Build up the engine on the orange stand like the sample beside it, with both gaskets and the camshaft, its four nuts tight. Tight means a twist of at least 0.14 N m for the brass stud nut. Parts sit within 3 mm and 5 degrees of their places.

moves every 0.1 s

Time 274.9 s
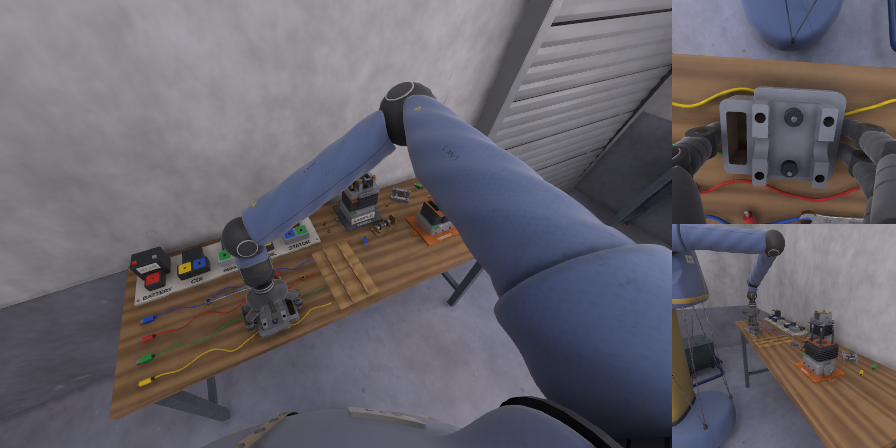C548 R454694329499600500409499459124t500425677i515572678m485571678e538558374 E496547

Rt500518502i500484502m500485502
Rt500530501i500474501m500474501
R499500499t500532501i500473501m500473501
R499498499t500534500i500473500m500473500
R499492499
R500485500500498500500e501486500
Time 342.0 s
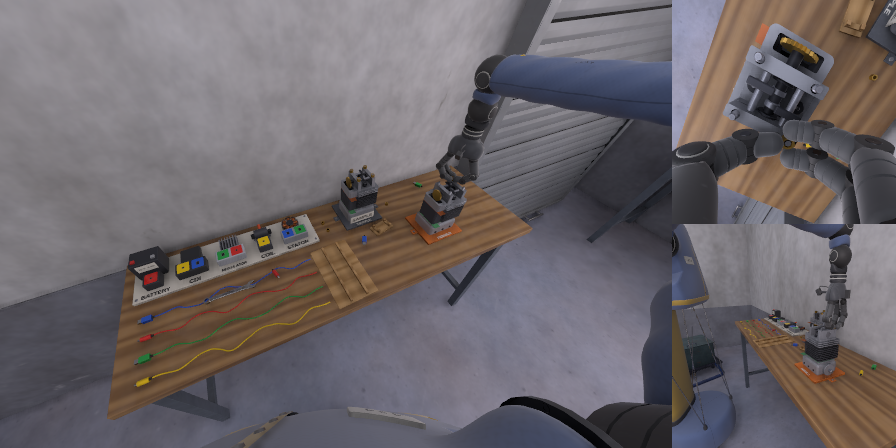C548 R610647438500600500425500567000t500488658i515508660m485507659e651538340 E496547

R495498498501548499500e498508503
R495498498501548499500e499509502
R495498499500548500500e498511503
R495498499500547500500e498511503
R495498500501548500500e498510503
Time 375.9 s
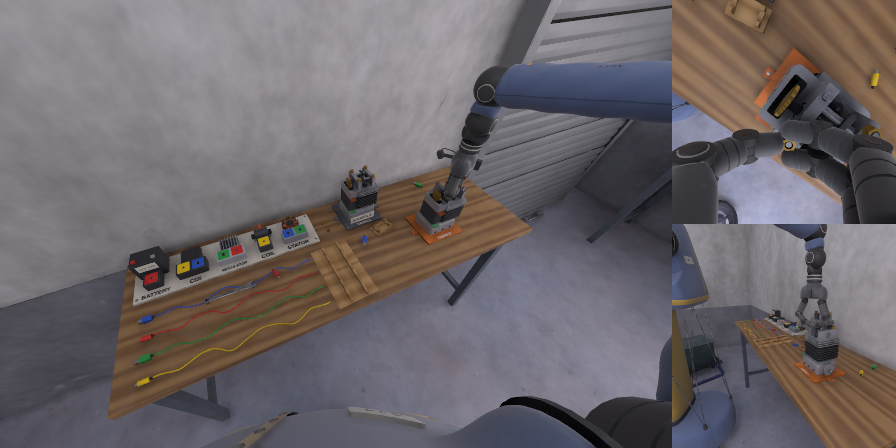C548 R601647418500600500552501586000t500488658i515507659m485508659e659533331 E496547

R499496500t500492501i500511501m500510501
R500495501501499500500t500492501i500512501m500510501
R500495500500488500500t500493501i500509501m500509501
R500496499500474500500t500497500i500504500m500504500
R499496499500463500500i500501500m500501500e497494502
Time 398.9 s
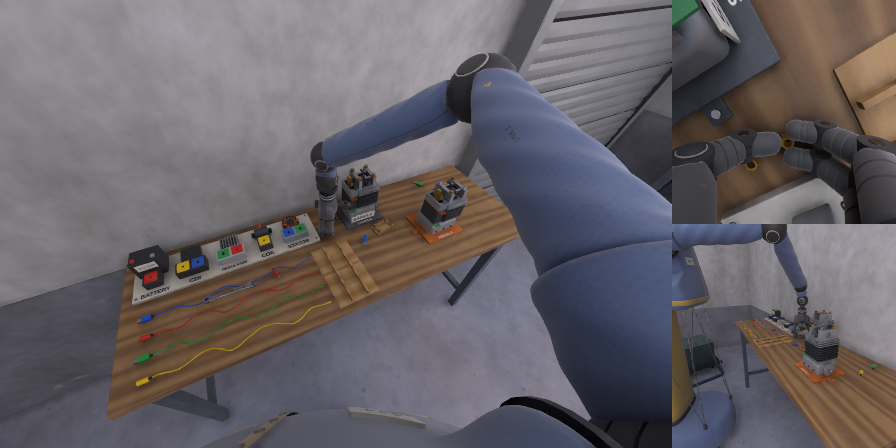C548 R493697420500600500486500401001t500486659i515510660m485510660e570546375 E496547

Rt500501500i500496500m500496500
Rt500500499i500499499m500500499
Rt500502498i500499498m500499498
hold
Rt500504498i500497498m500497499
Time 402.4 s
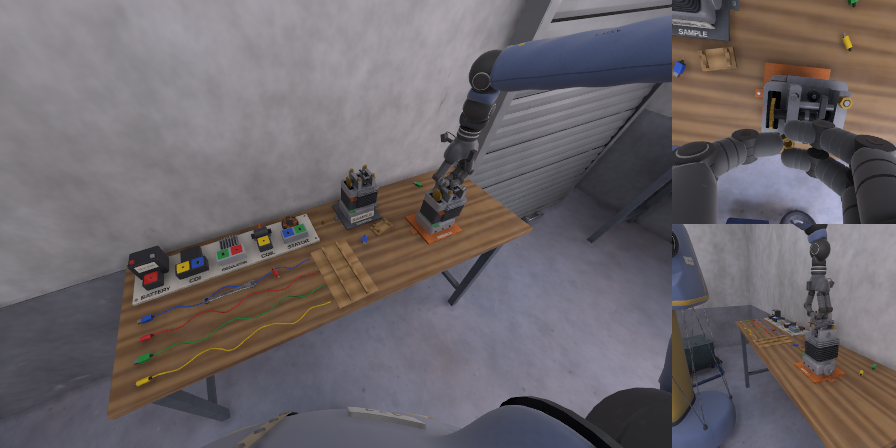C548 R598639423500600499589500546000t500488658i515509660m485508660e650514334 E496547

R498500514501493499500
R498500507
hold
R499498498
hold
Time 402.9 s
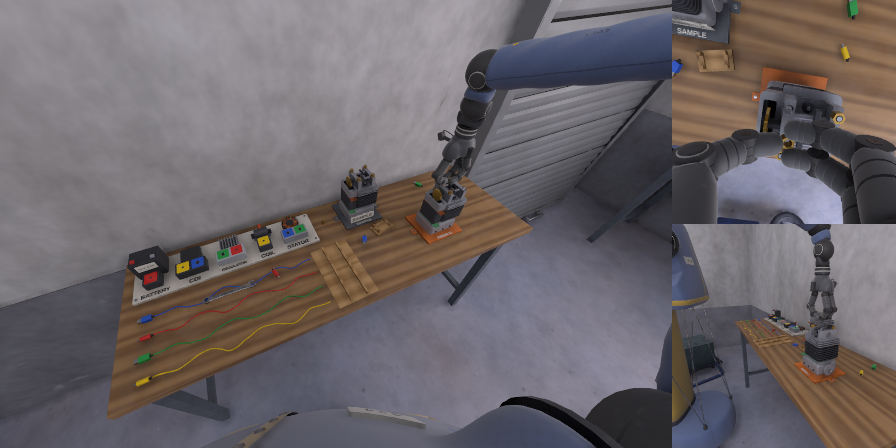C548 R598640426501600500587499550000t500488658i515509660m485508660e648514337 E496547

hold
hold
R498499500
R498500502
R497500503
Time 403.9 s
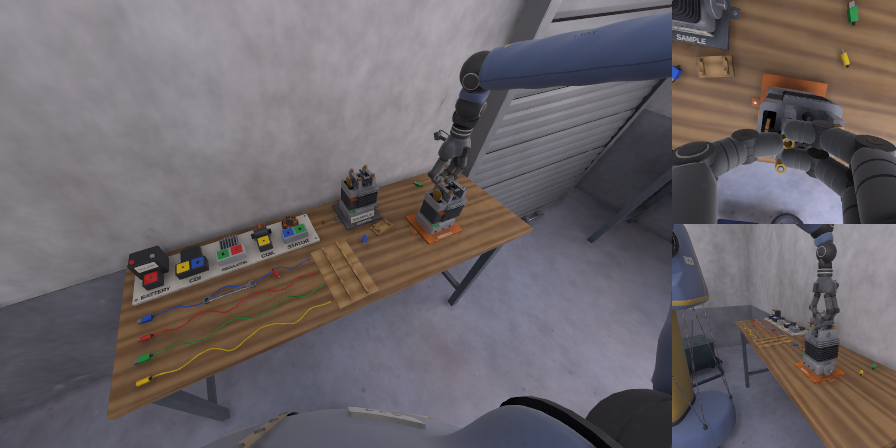C548 R596641429501600500587499550000t500488658i515509660m485508660e645515339 E496547

R497501503500500501500
R497501503
R497501503
R497502503
R497502502
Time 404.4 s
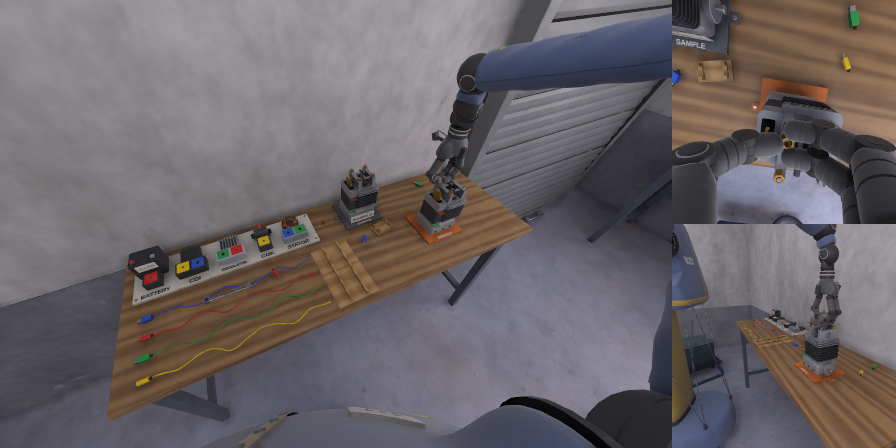C548 R595643431500600500587500550000t500488658i515509660m485508660e643516341 E496547

R498503500
R498504499
R499504499
R499504499t500502499i500498499m500499499
hold
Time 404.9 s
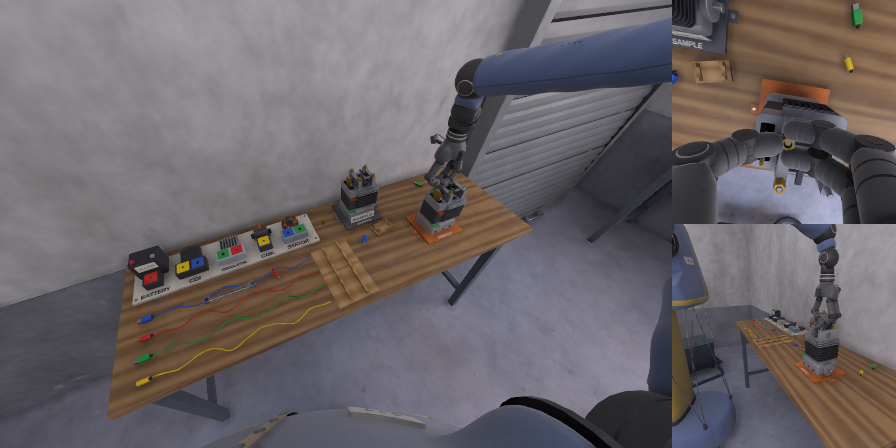C548 R595646432500600500587500550000t500488658i515509660m485508659e643518342 E496547

R499497499
hold
hold
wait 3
R499498500500515500500i500498499
R498498500500530500500t500503499m500498500
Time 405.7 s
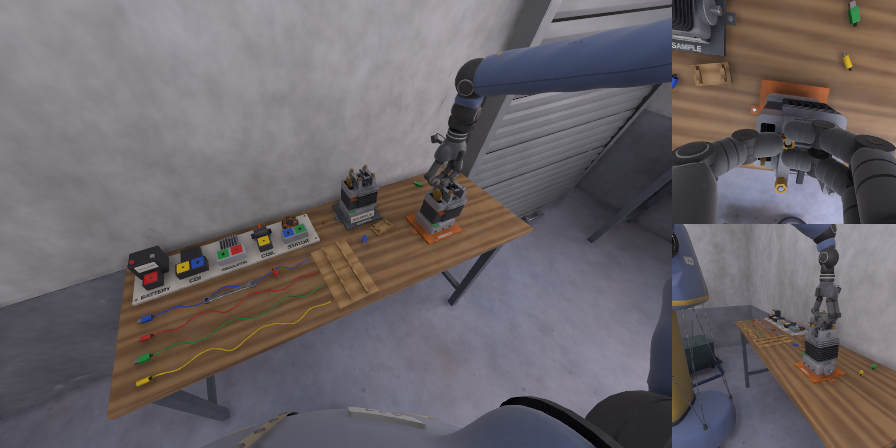C548 R595646432500600500588500547000t500488658i515509660m485508659e643519342 E496547

R499498500500540499500i500497499m500497499
R499498501500545499500t500504498
R499498501500548500500e502513502
R499499500500548500500i500497498m500497498
R499498500500547499500t500505497i500496498m500496498
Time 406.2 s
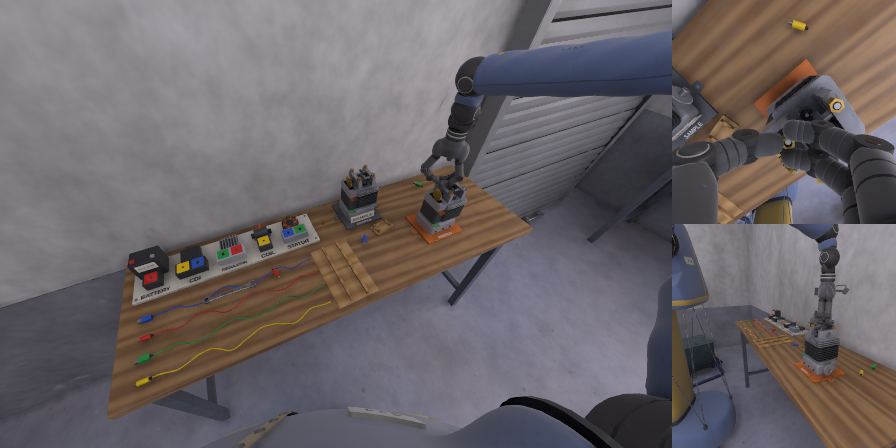C548 R595646433500600500592500460000t500488658i515508660m485508660e646525342 E496547

R500498500500548499500
R500499500501548500500
R501498500501548500500e502511501
R501498499500548500500
R500498499500547499500
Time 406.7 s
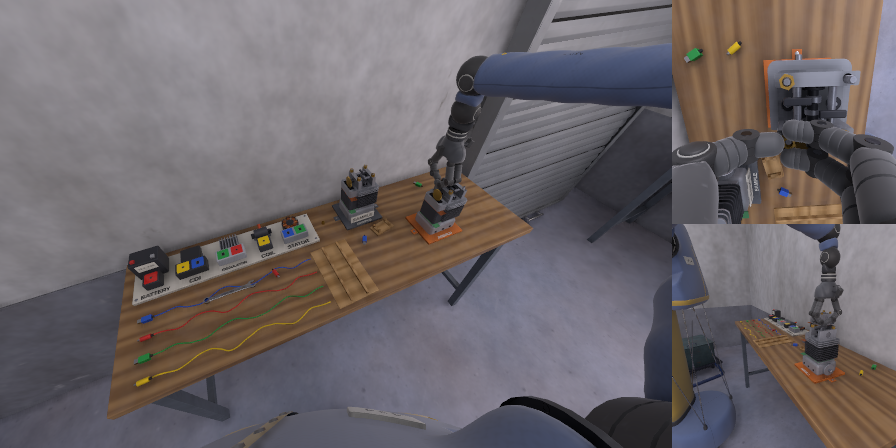C548 R595646433500600501532501405000t500489658i515508660m485507659e648531342 E496547

R501499499500547499500
R500499498500548500500e500511502
R500498498500548500500
R500498498500548500500
R500498497500548499500
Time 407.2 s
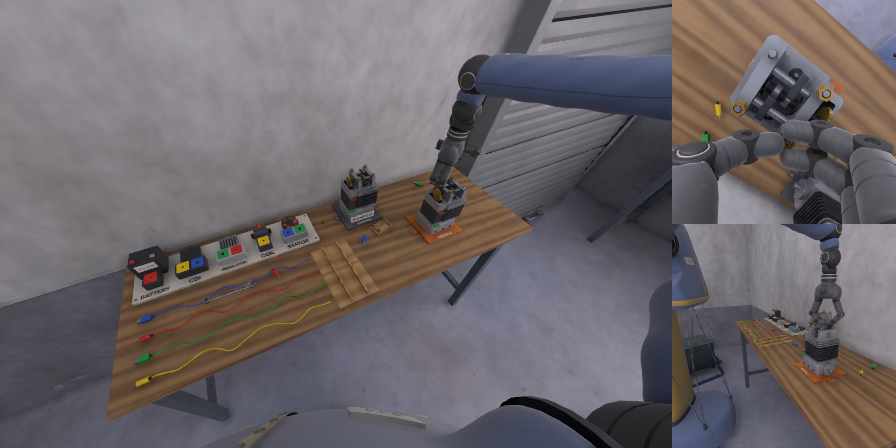C548 R596645433500600500437500422000t500489658i515507660m485507659e649536341 E496547

R500498497500548499500e500508501
R499499497500548500500
R499498497500548500500
R499498497500547499500
R498499497500548499500e499508502
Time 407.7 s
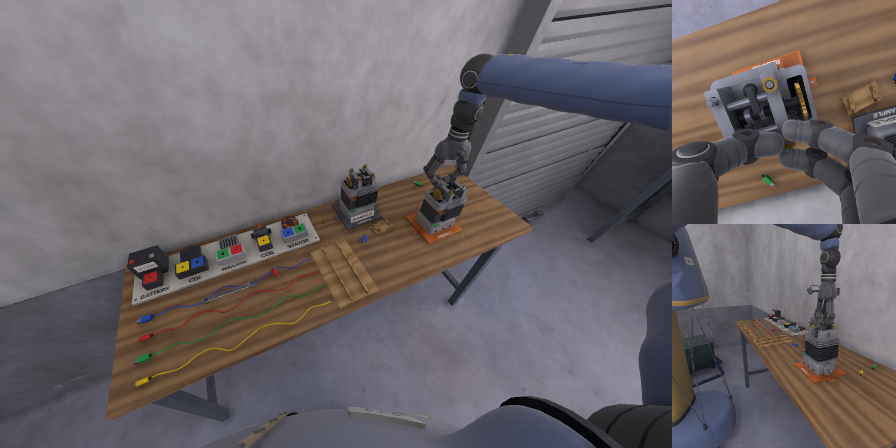C548 R597645432500600500400500502000t500488658i515507660m485506659e650541341 E496547

R497498497500549500500
R497498497501547500500
R497499498501544499500
R497498498500543499500e496496503
R497498498500543500500e496493503
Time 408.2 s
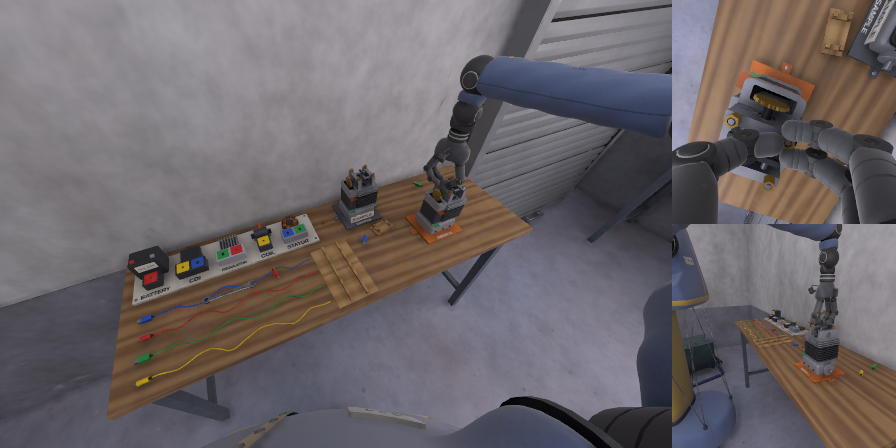C548 R596646431500600500439500579000t500488658i515507659m485506659e651543340 E496547

R496498499500545500500
R496498499500546500500e498505502
R497498499500546500500
R496498499500546500500
R497499500500542499500e498498502
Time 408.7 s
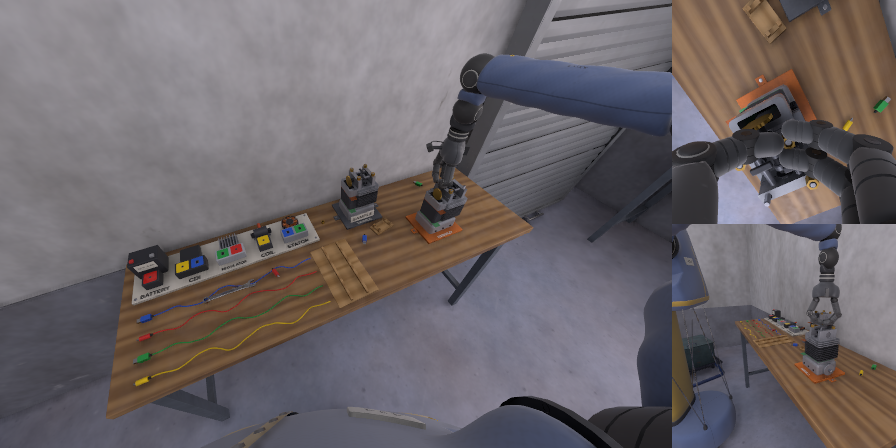C548 R595645431500600500521500598000t500488658i515507659m485506659e651544340 E496547

R497498500500537499500e495483503
R497498500500525500500e495484503
hold
hold
hold
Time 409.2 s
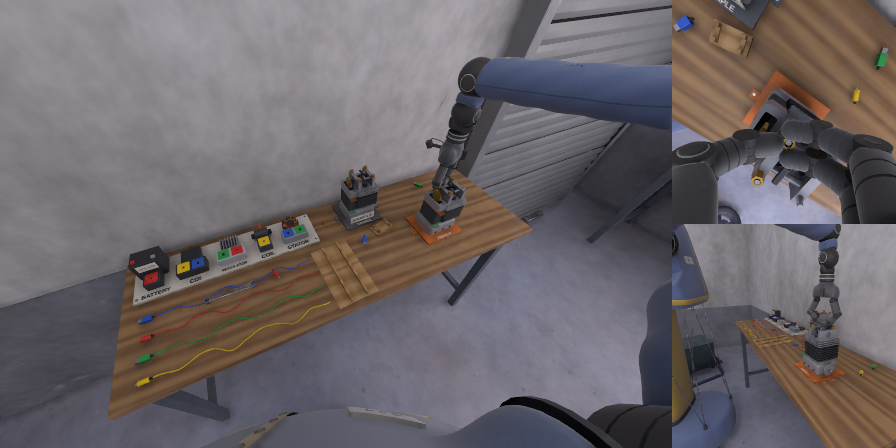C548 R595646431500600500556501583000t500488658i515507659m485506659e650540341 E496547

Rt500504498e497497502
R499497500500500500500t500502499i500499499m500501500
R499496500t500497500i500505500m500506501
R499495501501497499500t500492501i500510500m500511501e497497502
R500495501501485500500t500492501i500511500m500512501e497495502
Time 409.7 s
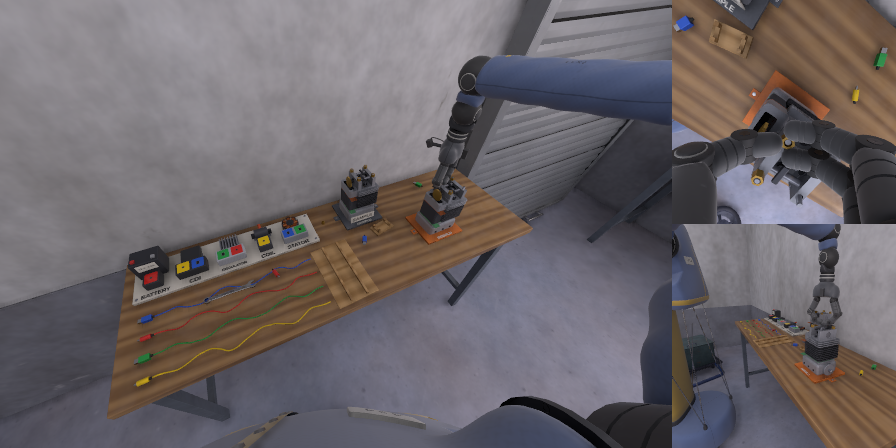C548 R595645432500600500555500583003t500485658i515511659m485511659e650537341 E496547

R500495499500472500500t500493501i500509501m500510501e497495502
R500496498500461500500t500497500m500505501e497495502
R500496499500454500500i500502500m500501500e496493502
R501497499500453500500e496493502
R500498499500453500500
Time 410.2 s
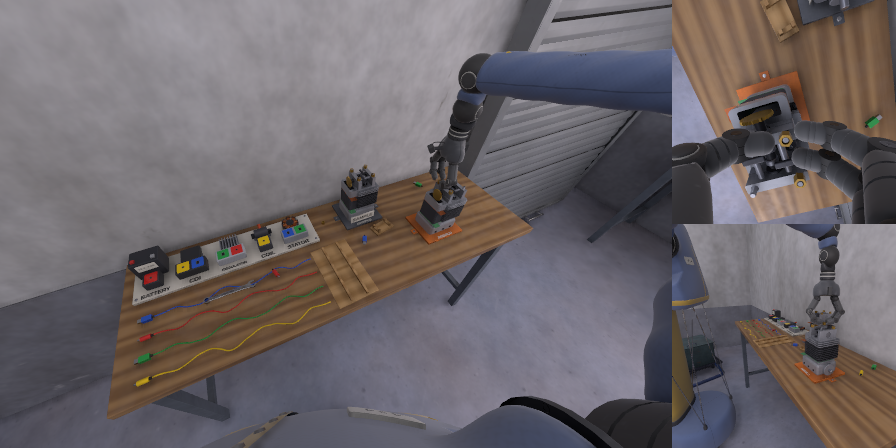C548 R596644432500600500484500599018t500479659i515519660m485519660e649532341 E496547

R500498499500452500500e495493503
R500498499500452500500
R499498500500451500500e494491503
R499498500500451500500
R499498499500452500500
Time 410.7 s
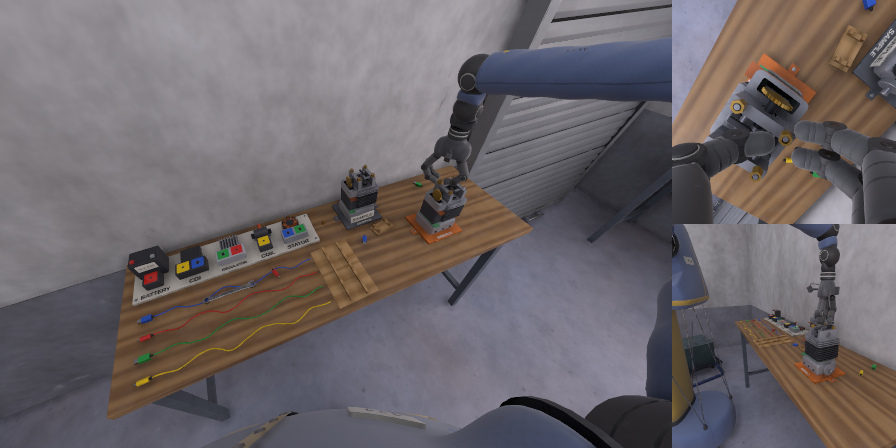C548 R596644432500600500417500555018t500479659i515519660m485519660e647527341 E496547

R500498499500452500500e493492504
R500498500500452500500
R498498500500452500500e492490504
R498498499500452500500
R498498500500452500500e491490504
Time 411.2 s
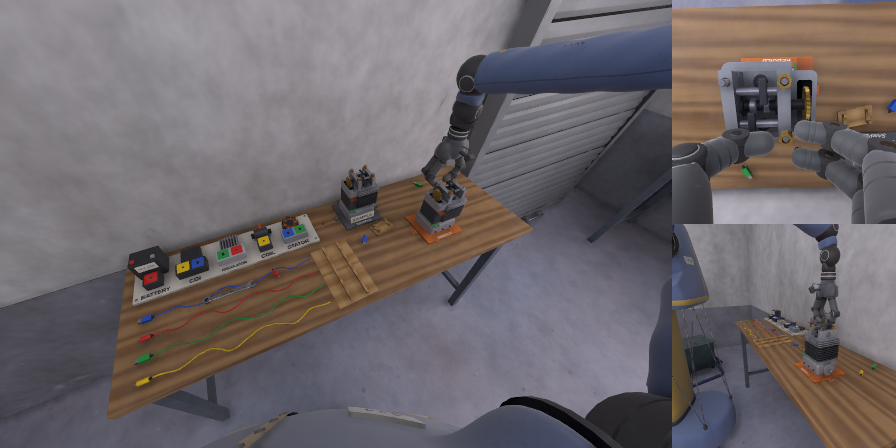C548 R596644433500600500409500458018t500479659i515519660m485519660e644521342 E496547

R499498500500452500500
R499498499500452500500e491488503
R499498499500451500500
R497497499500450500500
R498498499500450500500
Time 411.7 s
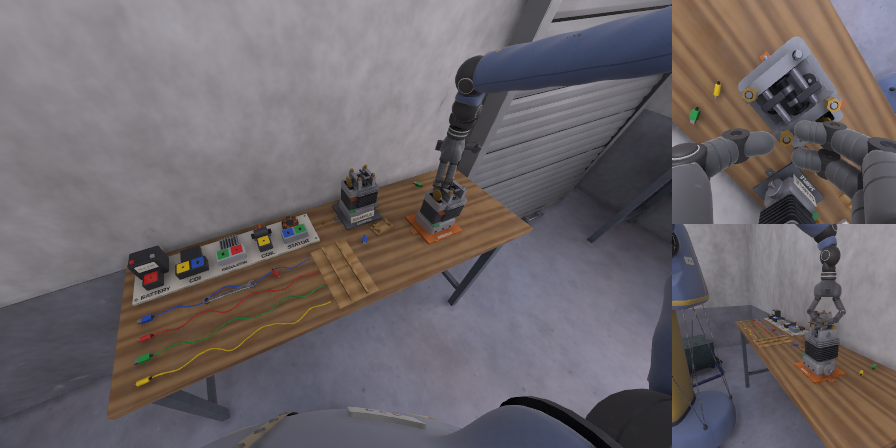C548 R596644433501600500480500402018t500479659i515519660m485519660e640513342 E496547

R498498499500450500500e489487503
R498498498500450501500
R498497499500450501500
R498499498500450500500e487488504
R498499498500452500500
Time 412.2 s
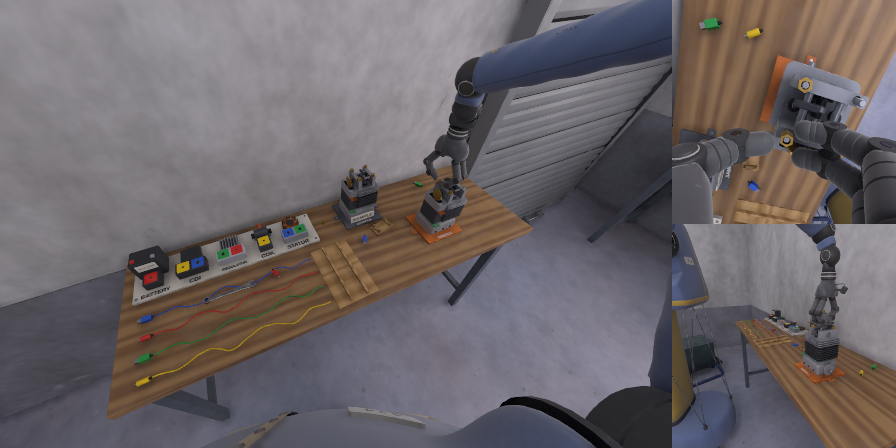C548 R595644433500600500569500428018t500479659i515519660m485519660e634504343 E496547

R498499498500454500500e493496503
R499499498500459500500e504510502
R500500498500466500500e511519501
R500500498500480501500
R499499498500492500500
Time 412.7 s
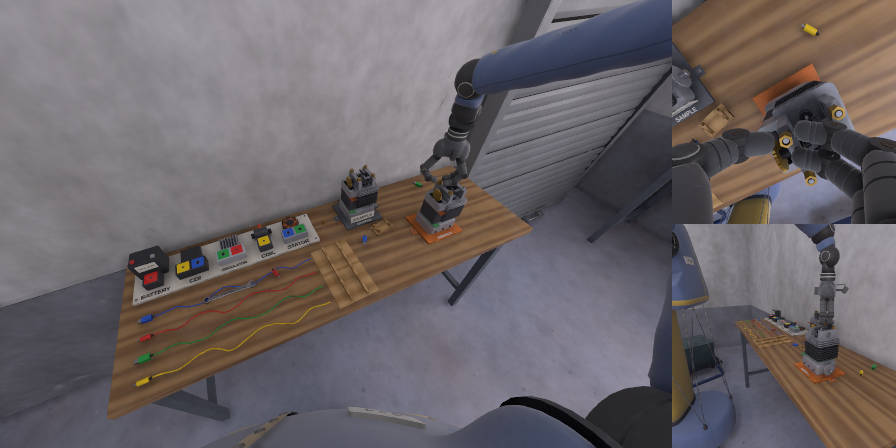C548 R595645432500600500599500487018t500479659i515519660m485519660e636506343 E496547

R498498499
hold
Rt500504500i500497500m500497500
R499500499t500506500i500495500m500495500e504512502
R498503498m500495500e505514502
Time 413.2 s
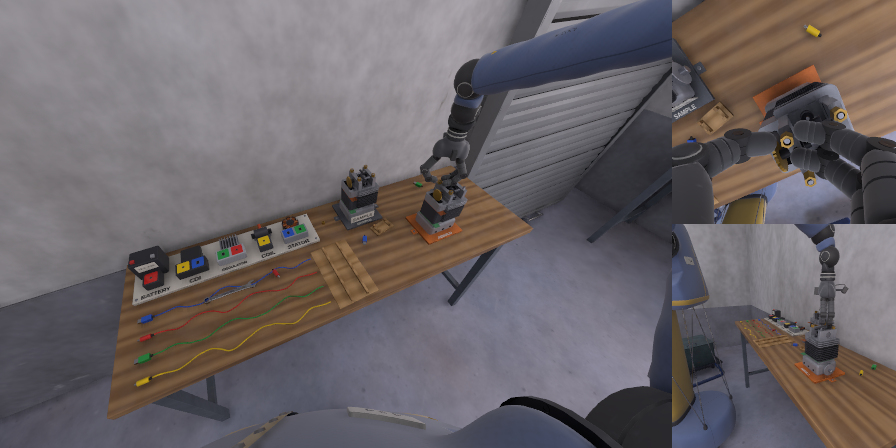C548 R595645432500600500599500488013t500482659i515517660m485517660e637508343 E496547

R498503498t500504500i500495500m500495500e502511503
Rt500503500i500495500m500495500
R498498499t500503500i500495500m500495500
R498497499501502500500t500501500i500495500m500495500
R499498499501513500500t500498500i500495500m500499500
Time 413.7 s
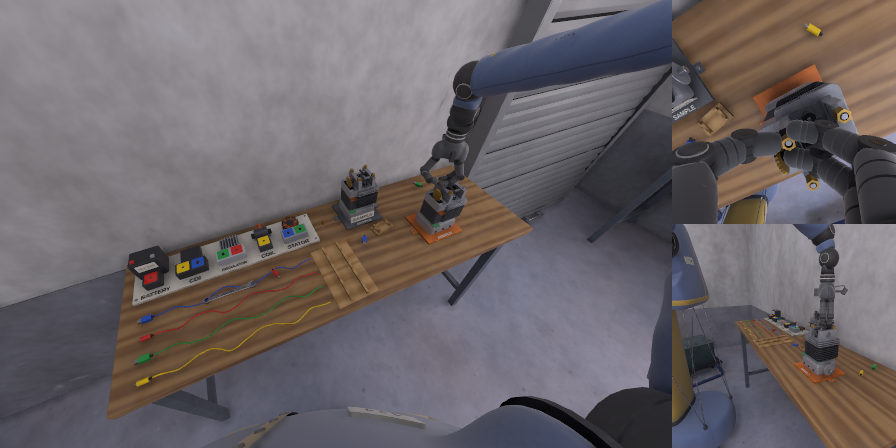C548 R594646432500600500599500487002t500487659i515511660m485511660e638509343 E496547

R500498500500526500500t500500499i500500499m500499499
R500499500500538500500t500503498i500499498m500498498
R499499500500546500500t500506497i500499498m500497498e505516502
R499498500500549500500i500498499m500496498
R500498500500550500500
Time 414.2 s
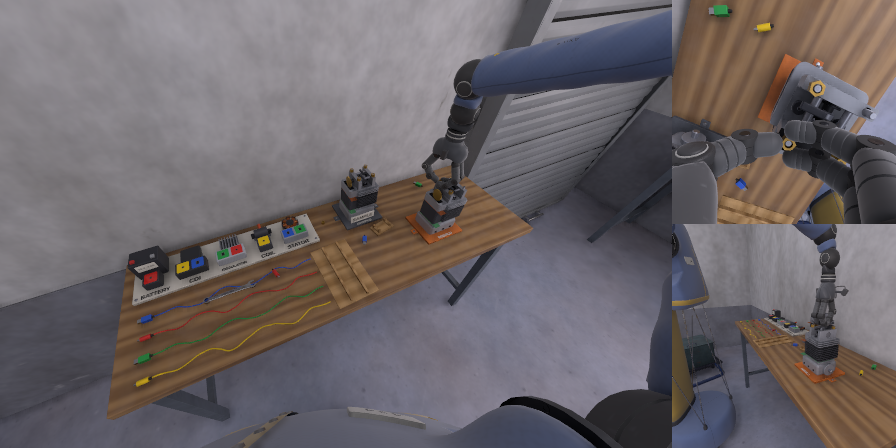C548 R595646433500600500565500424000t500488658i515510659m485509659e641516342 E496547

R501498499500550500500t500504498i500497499
R501498498500549499500m500497499e503514502
R500498498500549499500
R500498498500549500500
R500498498500548500500e505515500
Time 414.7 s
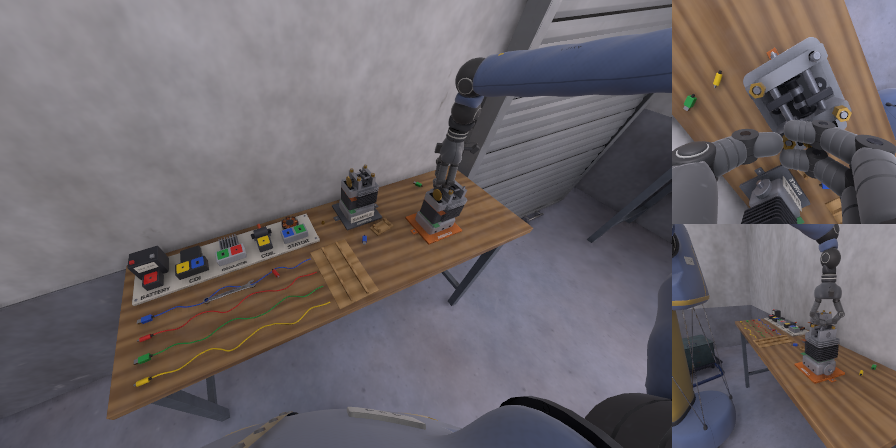C548 R596646433500600500476500403000t500488658i515509659m485506659e645524342 E496547

R500498497500548499500
R499498497500547499500
R499498497501547500500e504514500
R499498497501548500500
R499498496500548500500e502512501
